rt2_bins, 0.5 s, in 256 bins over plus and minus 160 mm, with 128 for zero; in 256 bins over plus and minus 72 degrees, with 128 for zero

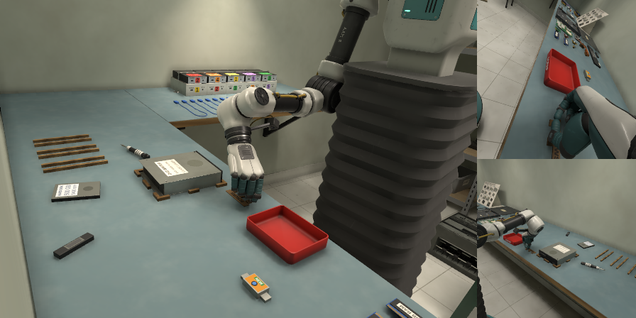R 437 -141 808, 2 5 -100, 41 91 5, 0, tips 18 37 106, 19 52 107, 7 45 64, -10 42 57, -21 38 54. Base. Camera 978 338 1226, -66 -64 -40, -72 68 9

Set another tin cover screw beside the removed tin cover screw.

0 128 128 127 128 128 128 255 128 128 128 128 128 128 128 128 128 128 128 128 128 128 128 128 128 128
